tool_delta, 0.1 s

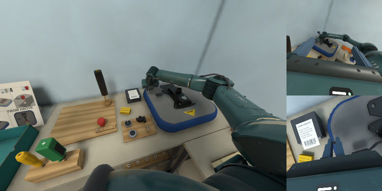R 39 423 597, -8 87 48, 98 -1 18, 10. L -317 39 166, 82 7 57, 57 -15 -80, 110. Base. Head -21 39. Camera 569, 0 63 78, 100 0 0

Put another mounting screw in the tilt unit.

R509556508496500505490 L500500500
